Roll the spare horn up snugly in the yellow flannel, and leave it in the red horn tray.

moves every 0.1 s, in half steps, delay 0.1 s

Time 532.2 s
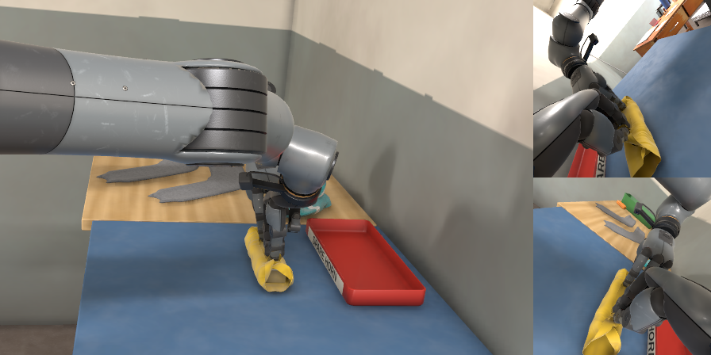C518 R516612501500600501489499599000t517539623i524550625m506549624r487542558e491534399 L513610524521595475487528595000t519452618i525440625m506447622r487458558e426560521

R506500496t500479501i502520501m500524501r500500507 L504500506506498500500t498529505i501486500m500480503r500501506
R507500499501500498500i502516499m500520500r500500505 L507500505507500499500i501489501m500484502r500500504
R506500500t500493500i501507499m500516499 L510502502508500497500t499508500i500497500m500487501
R507498503499498497500m500513500 L513502501510500496500t500501500m500489501
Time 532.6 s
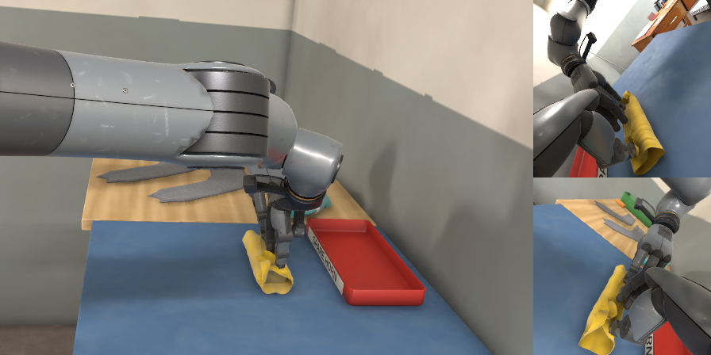C518 R519612500501600502489499599033t517520624i526572625m506569624r487541566e492534398 L514610526522595480486523596035t517480623i526427625m506431624r487460566e426559522

R509498504500498496500m500511500 L514504502510498496500m500490501
R511496505m500509500 L516504502510498496500m500491501
R511496505502498496500m500508500 L518502503510500496500
R513496505502498496500t500502500 L520502504510500496500m500496500
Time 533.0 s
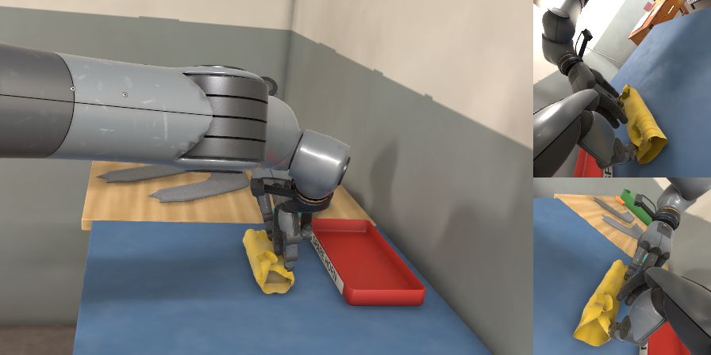C518 R522612499503600501489499599039t517520623i526573624m506577623r487540567e492535398 L517611528526596486486518597038t517480623i526427624m506423625r487459566e426559522

R514498503500498496500t501508499i500497500m500498500r500500499 L520504504510498496500m500498500
R514500503500498494500t501515497i499493499m500492499r500500497 L518504503509498495500m500499500
R514504503t500498500i500501500m500497501r500500501 L518506503507498494500m500501500
R514508502502500496500t500497501i500500501m500501501r500500501 L516510502505498493500m500502500
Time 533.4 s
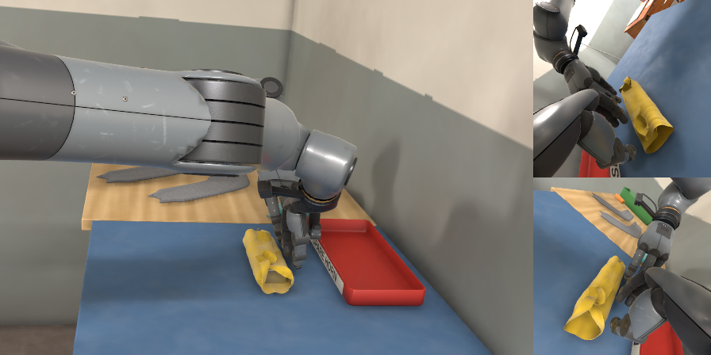C518 R526612500506600502489499599025t517530622i526569624m506573623r487541565e491536399 L521611530530595492486513598039t517480623i526427624m506421625r487459566e428558521

R514512502502500496500t499491502i500504501m500500502r500500502 L514514502m500503500
R512516503i500502500 L510516502502500496500m500504500
R506518500m500498500 L506516502
R502512501 L502512501m500503500
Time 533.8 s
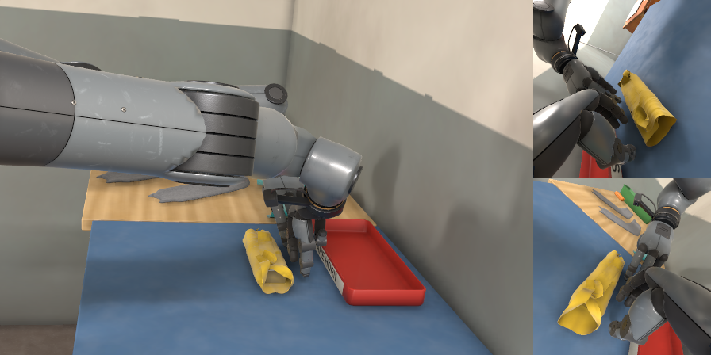C518 R529616500508600503488498599035t517521624i526573625m506573625r487540567e489539402 L524614530533594493486512598037t517480623i526427624m506425625r487459566e431558519

hold
hold
hold
R496474498t500506500i500495500m500495500 L496474500501500503500t500496500i500504500m500505500
R489450500e515458485 L490450498504498506500e469496528
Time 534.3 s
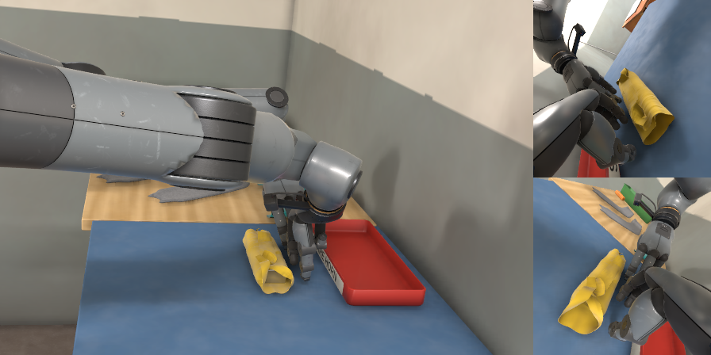C518 R529617500508600503488498599036t516521624i526573625m506573625r487540567e489540402 L524615530533594494485512598036t517480623i526427624m506427625r487459566e431558518

R469442496498500504500t500506500i500495500m500495500 L470444490505498513500t500496500i500504500m500505500e457498536
R444450494498500506500t500505500i500495500m500495500 L447450482504498521500t500496500i500504500m500505500e452498539
R424470490499500508500t500504500i500495500m500495500 L428468479503498529500i500504500m500505500
R414490489499500508500t500505500i500495500m500495500 L420488478502500533500t500496500i500504500m500505500
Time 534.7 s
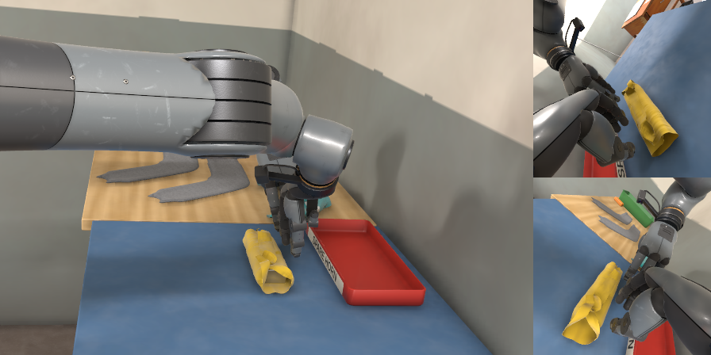C518 R522606500506600502489499599023t517528624i525567625m506566625r487540567e492530397 L517605528524597498483506598026t517475623i525432624m506434625r487459566e423557525

R422506490499500508500t500505500i500495500m500495500 L426506480501500530500t500496500i500504500m500505500
R438516494500500506500t500505500i500495500m500495500e501482498 L441516485500500526500t500496500i500504500m500505500
R460532499498500504500t500505500i499495500m500495500e496496509 L464532487t500496500i500504500m500506500
R480540501t500505500i499495500m500494500e496512516 L483540493498500506500t500496500i500504500m500506500
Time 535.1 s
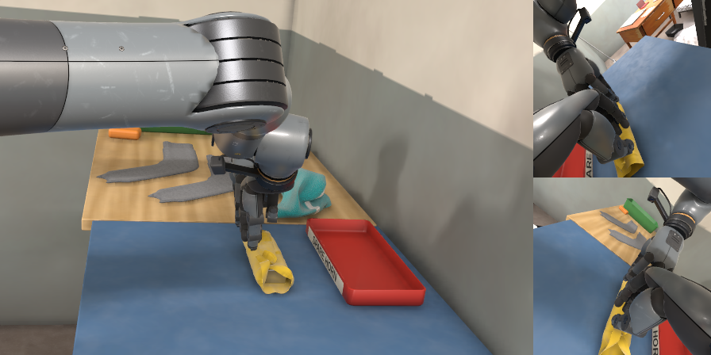C518 R505606498501600502489499599010t517534624i525561625m506560625r487540567e494523394 L501605525502600500482500598016t517471623i525437624m506440625r487459566e414558530

R503530503t500506500i499494500m500494500e497520507 L503530499t500496500i500504500m500506499
R518516503t500506500i499494500m500494500e499524502 L518516503500500500500t500496500i500504500m500505499
R525506502t501505498i500497499m500497499e501520503 L526504504t499496500i500504500m500503500
R525502502t502516494i499491497m500492496r500500498e499516502 L526500504t499496500i500504500
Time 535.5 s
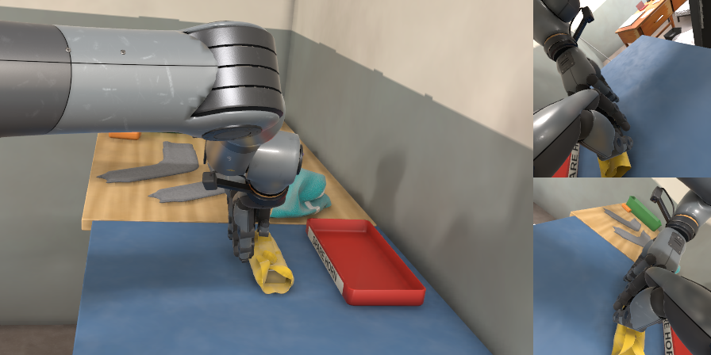C518 R505612499500600501489499599000t517540624i524554625m506553625r487540567e493526396 L500611524500600499482501598005t517466623i524442624m506447624r487459566e415560528

R524498504t504527488i499485494m500487493r500500497 L525498508t500496500i500505500
R525500502t505533483i498482492m500484491r500500497 L526500506t500495500
R527498502r500500497 L526500506t500495500i500505500m500504500
R527500502i499482491r500500497 L524500505t500495500i500505499
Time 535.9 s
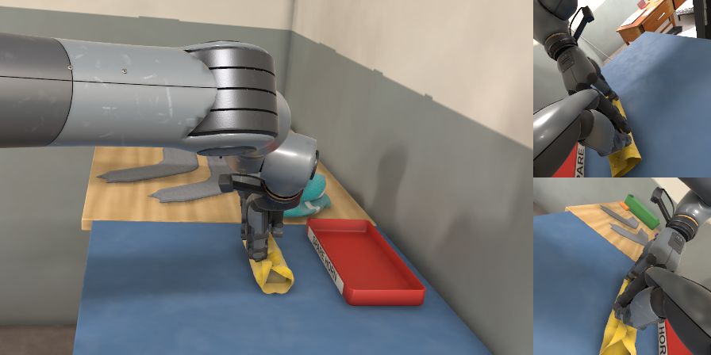C518 R510612499500600501489499599000t516545622i524553625m506549623r487540564e493530396 L506611525500600499482501598000t517461624i524447625m506449625r487459566e422559525

R527498502r500500497 L524500505501500498500t500495500
R525500502r500500497 L525500508502500494500t500494499i500502499
R526500500r500500497 L525500508502500490500t502484494i499508497m500508496r500500499
R527500498 L522500509502500490500t504472487i499516494m500514492r500500497
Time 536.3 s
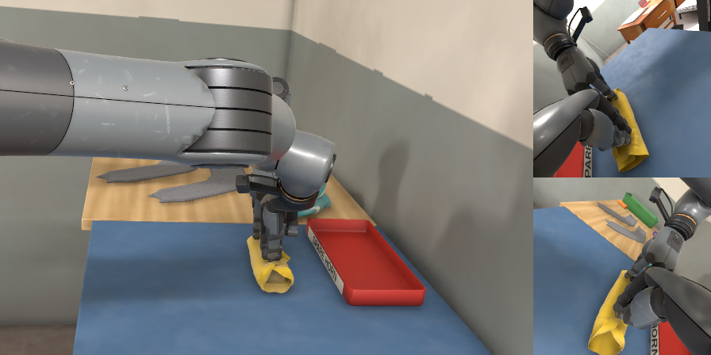C518 R516612499500600501489499599000t516546622i524553625m506548623r487541560e492534397 L512611527502600499482501598000t516460625i524448625m506451626r487459566e428556522

R525500497r500501498 L523500507503500488500t506465481i498521491m500518489
R524500499 L523500507503500488500m500517489r500500497
R524500499r500501499 L521502506503500486500t506467482r500500497
R524504499r500501499 L519504506502500484500r500500497
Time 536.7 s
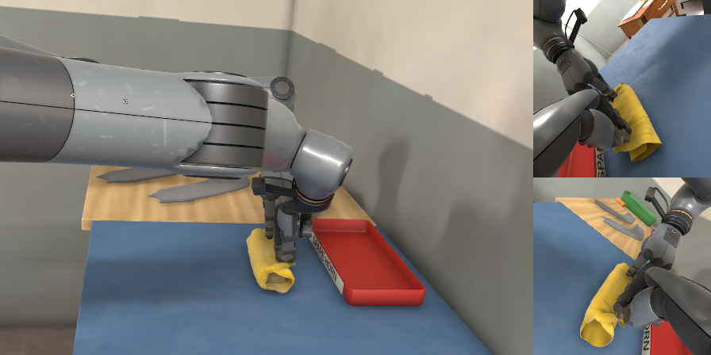C518 R522612499500600501489499599000t516546622i524553625m506548623r487541558e491536399 L517612528510600501482501598000t516456623i524450625m506454624r487459563e431555520

R521508502r500501499 L517508505502500484500r500500497
R517510501r500501499 L515512506502498484500r500500497
R514514502 L511520505503500488500
R513520501 L507528503503500493500t506466482r500499498
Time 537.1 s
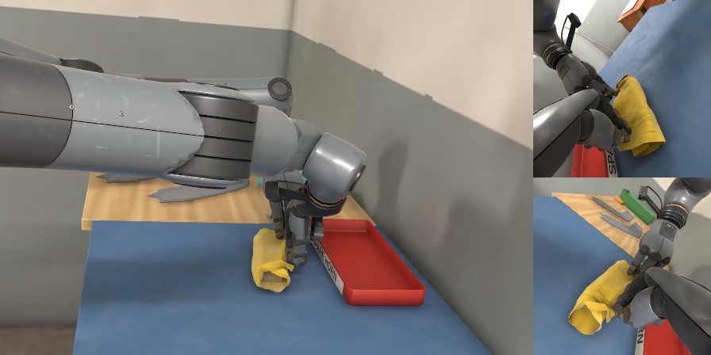C518 R526614499500600501489499599000t516546622i524553625m506548623r486543557e489540402 L521612529522598502482502598000t516456623i524450625m506454624r487459559e430557520

R507516503 L506530502
Lr500499499
Lr500499499
Lr500499499
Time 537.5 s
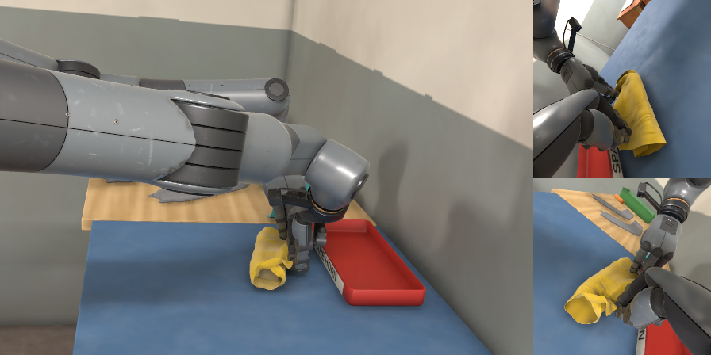C518 R527616499501600501489499599000t516546622i524553625m506548623r486543556e488542404 L523612529526596503482502598000t516457624i524451624m506454624r487458557e429557520

hold
hold
R504504506
R506506507
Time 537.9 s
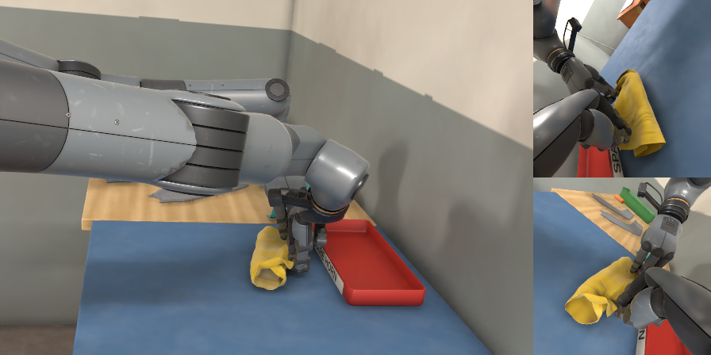C518 R527616499501600501489499599000t516546622i524553625m506548623r486543556e488542404 L523612529526596503482502598000t516457624i524451624m506454624r486457556e429557520

hold
hold
hold
hold
hold
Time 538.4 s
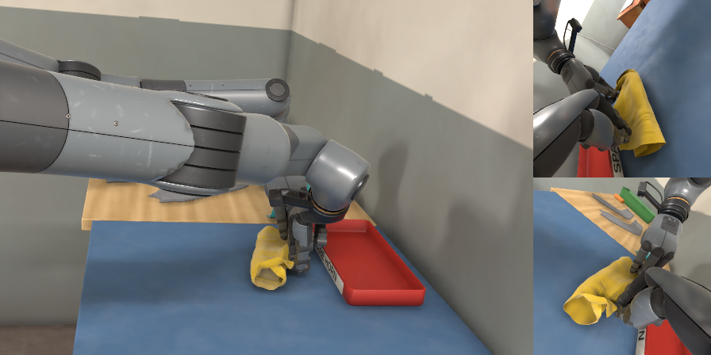C518 R528616499501600501489499599000t516546622i524553625m506548623r486543556e487542405 L523612529526596503482502598000t516457624i524451624m506454624r486457556e429557520

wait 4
Rt503519491i499487495m500492496
Rt502514493i499491496m500495497r500501498
Rt501507496i500494498m500498499
Rt503520490i499487495m500492495
Rt505530483i499482491m500487491r500500501
hold
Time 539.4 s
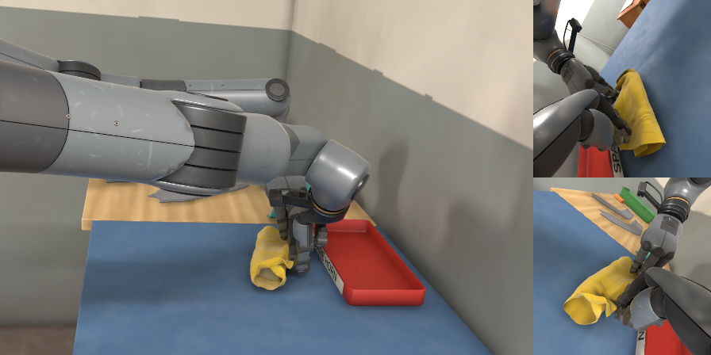C518 R528616499501600501489499599000t516545622i524552625m506548623r486543555e487542405 L523612529526596503482502598000t516457624i524451624m506454624r486457556e429557520

Rt504527485i499484492m500489493
Rt503519490i499488495m500492496r500501498
Rt502511494i499492497m500496498
Rt500504498i500496499m500500501
Rt500497500i500499500m500503502
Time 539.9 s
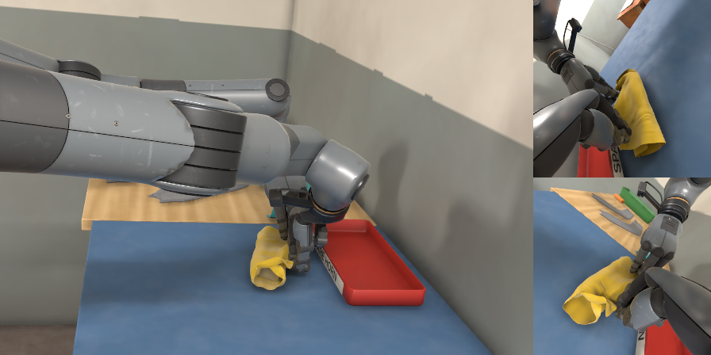C518 R528616499501600501489499599000t517545621i524553625m506549623r486544554e487542405 L523612529526596503482502598000t516457624i524451624m506454624r486457556e429557520

Rt500499500m500502501r500499502
Rt501509497i499493498m500497498r500498504
Rt503522490i499487494m500490494r500499504
Rt504530484i499482491m500486491
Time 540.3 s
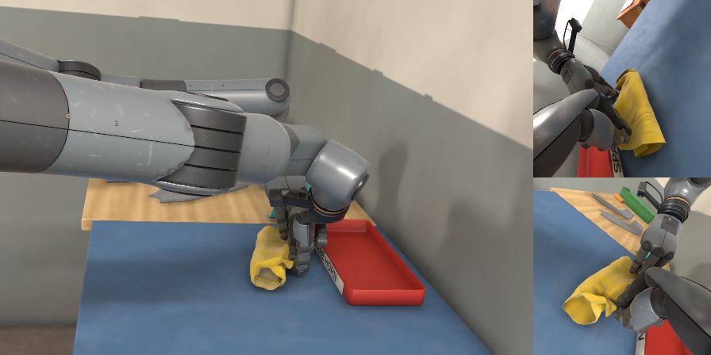C518 R528616499501600501489499599000t517544622i524553625m506549624r487542557e487542405 L523612529526596503482502598000t516457624i524451624m506454624r486457556e429557520

Rr500501500
Rr500500499
Rt504522488i499485493m500490494r500501498
Rt502514493i499489496m500494497r500501498
R503506503t501507497i499493498m500498499r500501498
Rt500499500i500497500m500502501r500501498
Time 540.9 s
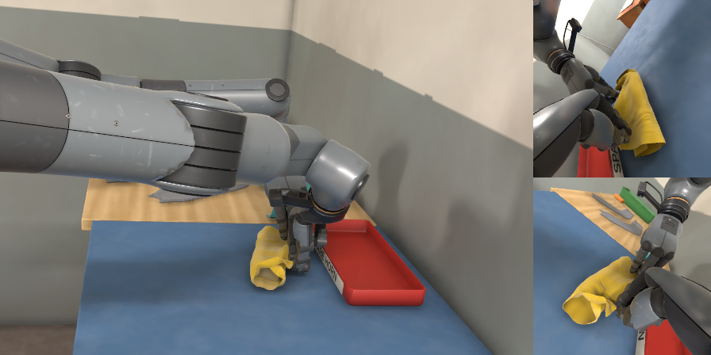C518 R528616499501600501489499599000t517547621i524554625m506548623r486543556e487542405 L523612529526596503482502598000t516457624i524451624m506454624r486457556e429557520

Rt499497500i500499499m500503501r500500499
Rt500501499i500496498m500500501r500499502
Rt502515494i499490496m500493497r500498504
Rt504526487i499483492m500487492
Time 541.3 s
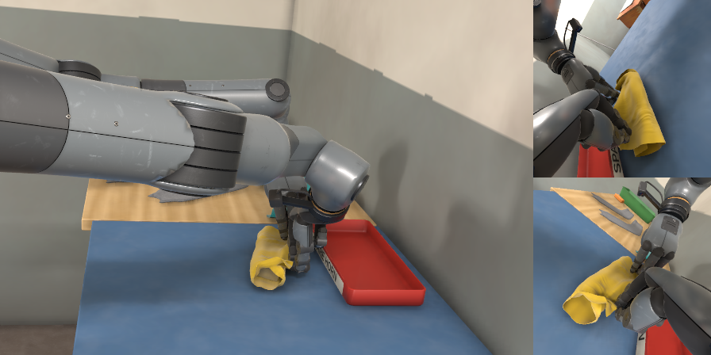C518 R527616499501600501489499599000t517544621i524554625m506550624r486543555e487542405 L523612529526596503482502598000t516457624i524451624m506454624r486457556e429557520

Rt504528485i498481491m500487491r500500501
Rr500501499
Rr500501498
Rt505526485m500488492
Rt505526486
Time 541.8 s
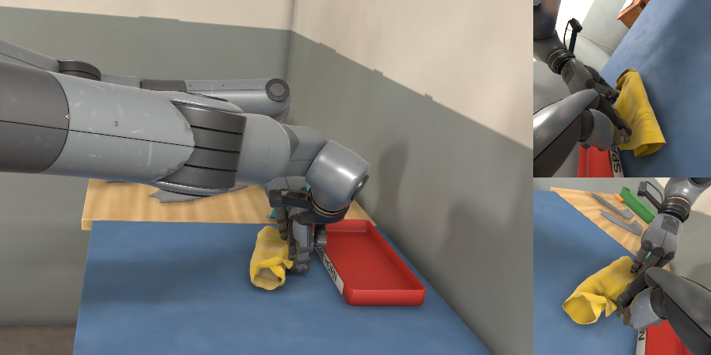C518 R527616499501600501489499599000t517548621i524554625m506548623r486543557e487542405 L523612529526596503482502598000t516457624i524451624m506454624r486457556e429557520

Rt505527486i498481491m500487492
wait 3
Rt502515493i499487495m500493496r500501498
Rt501508496i499491497m500496498
Rt500501498i499494498m500499499r500501498
Rt502515491i499486494m500492495r500500499
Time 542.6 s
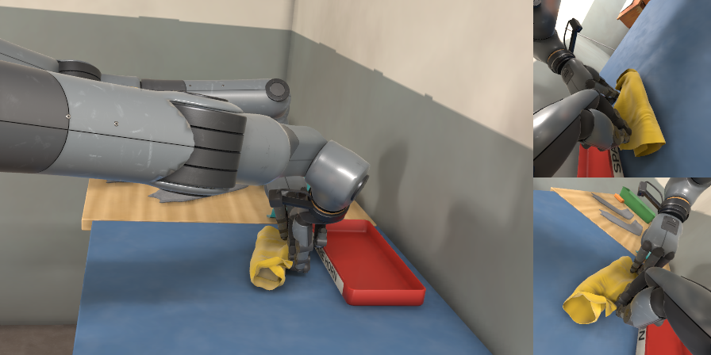C518 R527616499501600501489499599000t517548621i524555626m506549624r486544555e487542405 L523612529526596503482502598000t516457624i524451624m506454624r486457556e429557520

Rt504527485i498480491m500486492r500500501
R506490500m500487492 L498516506t505473487i499512495m500508494r500500501
R510470496m500487492r500500501e514474486 L498494506t502501499i501489502m500483503r500501505
R509458484e525460469 L497476501499496502500t500532501i503464502m500463502r500500507
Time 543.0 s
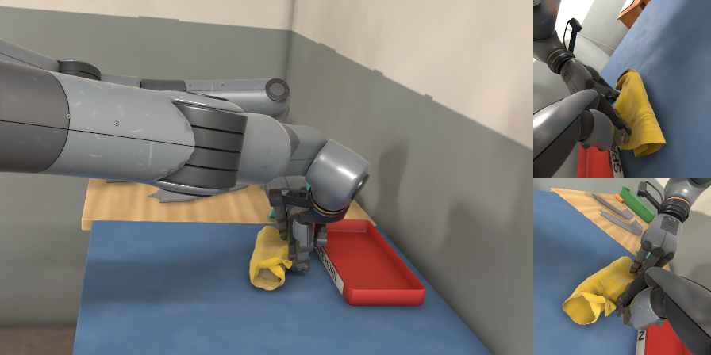C518 R528615499500600501489499599000t517549621i524554625m506548623r486544556e487542404 L523612529526597503482502598000t516457624i524450625m506454624r486457557e429557520

R499454470t505526486i498480491 L499460493498492499500t499538502i504462500m500455501r500502508
R486454449 L493464484497480501500t500536500i503472498m500471498r500502506
R475458429t504524486i498481491m500488492 L490476481495460507500i501488497e450512527
R469464418t502513493i499487495m500494496r500501498 L492488477492446510500r500500501
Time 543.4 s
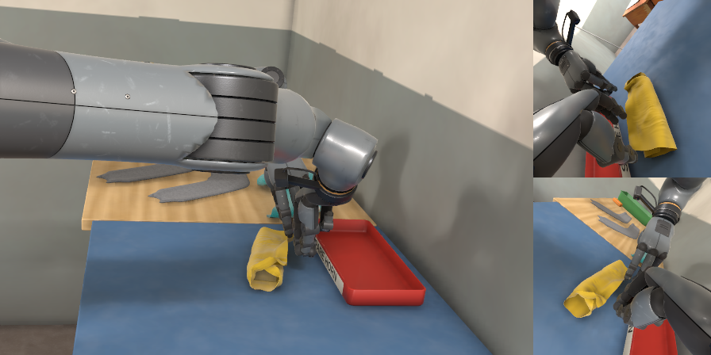C518 R528606493501600501489499599000t517549621i524555626m506548623r486543556e494532393 L522605528524597504474502597063t516490625i527412626m506410626r487460566e424558524

R466468415t501507496i499491497m500497498 L491492475490440509500
R466468415t500503497i499493498m500498499r500501498e509444411 L490494472490436509500i500499500
R467466417t499495500i500497499m500502501 L489494469490436509500
R468464415i500498499r500499502 L489494469490436509500
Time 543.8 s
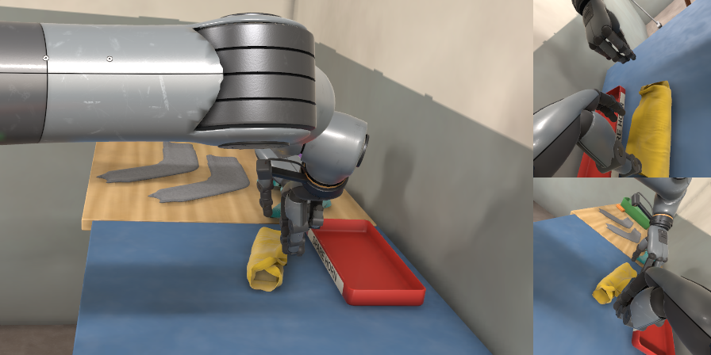C518 R521598475501600501489499599000t517548621i524555626m506549623r486544555e498520371 L520603523515599507435504576074t517498624i528409624m506408625r487460567e412562529

R468466415m500502501r500499504 L490492472490438509500
R470468421t499497500i500499500r500498505 L490494472490440509500
R472470426m500502501r500499504 L489494474490442509500
R477474439i500498500e479476442 L492496477492450510500
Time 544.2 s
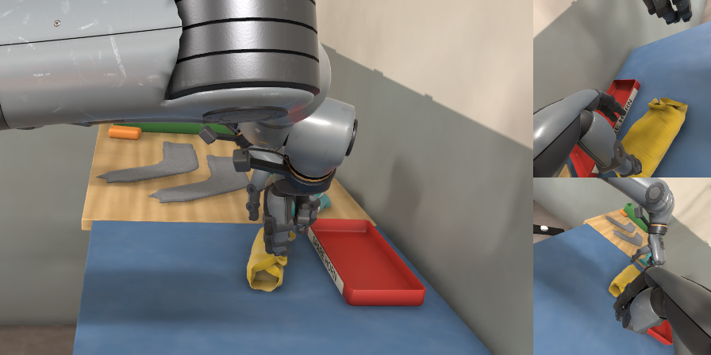C518 R513591457501600502489499599000t517545620i524555626m506549624r487542558e495511352 L517602517505600504408503538074t517499624i528408625m506408625r487460567e404564530

R483482456e483482458 L494496482493462506500
R491492475m500503502r500500501e490492477 L497500492497478503500
R497498490m500502501 L499502497
hold
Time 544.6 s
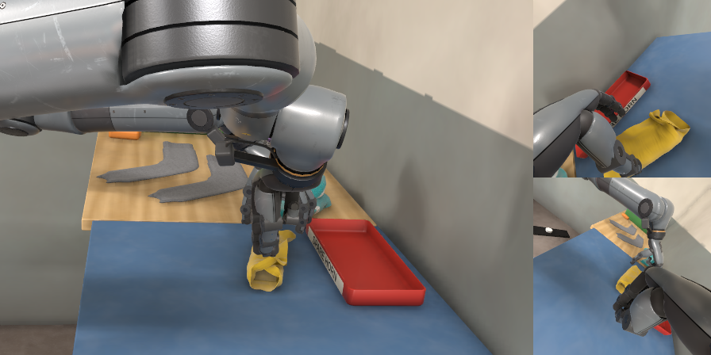C518 R509586447500600501489499599000t517543620i524554626m506551625r487542560e491507342 L515601513500600500400500510074t517499624i528408625m506408625r487460567e403567529

L500500500
Ri500499499
hold
R500498500i500499500
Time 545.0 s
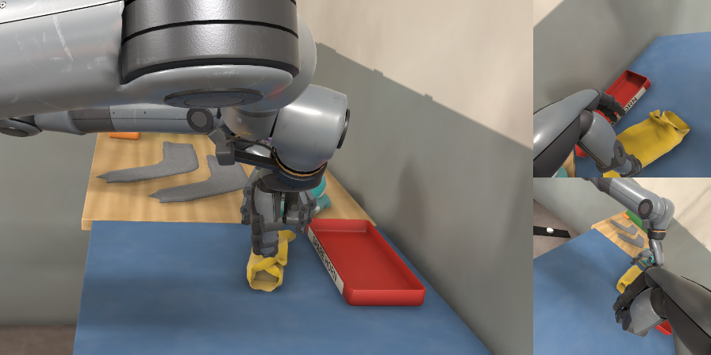C518 R509586446500600501489499599000t516543620i524553626m506552625r487542561e491507342 L515601513500600500400500510074t517499624i528408625m506408625r487460567e403567529

R499496497t500500501m500499500
R497496497t500501501
Ri500498499
Ri500498499
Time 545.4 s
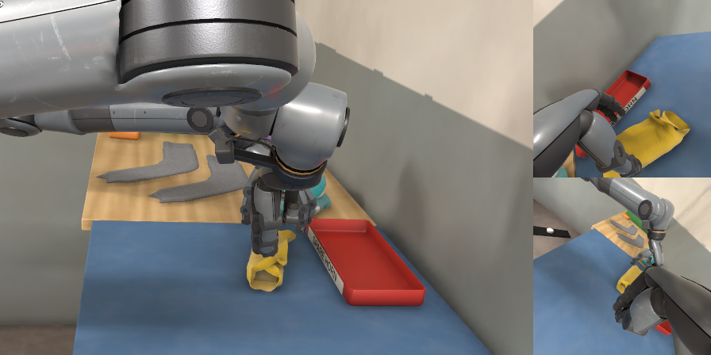C518 R509586446500600501489499599000t516542621i524554626m506551625r487542561e491507342 L515601513500600500400500510074t517499624i528408625m506408625r487460567e403567529

Ri500498499m500499499
Li500501500
L490508503t500496500i499506500m500505500
L474520506
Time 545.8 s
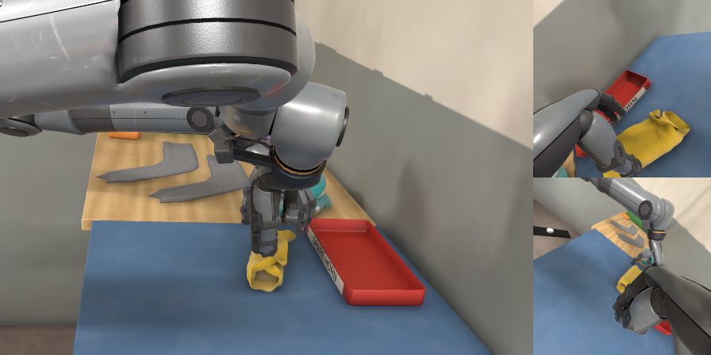C518 R509586446500600501489499599000t516543621i524553625m506551625r487542561e491507342 L515601513500600500400500510074t517499624i528408625m506408625r487460567e403567529

L466528510t500496500i500505500m500505500
L470530509t500496500m500503500
L482528506t500496500i500503500
Rt500501500m500498499 L493526501t501486500i499507500m500507499r500500498
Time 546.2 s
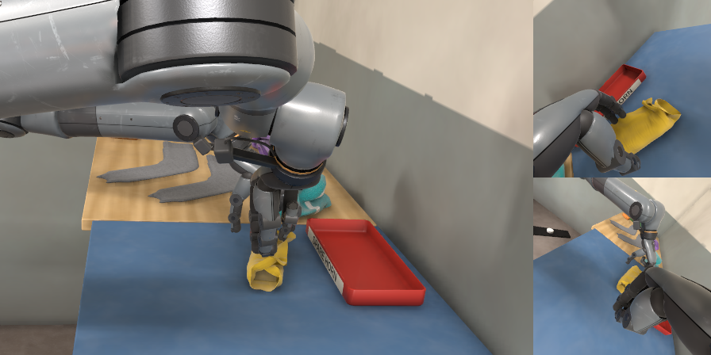C518 R508586446500600501489499599000t516543621i524553625m506551625r487542561e491507342 L510606515500600501400500510063t517494624i527415625m506414625r487460567e397568530

L503522499t500498500i500501500m500502500r500500501
Ri500497499 L509516499t500502500i500497500m500499500r500500501
L513508499r500500501
L514504497i500498500
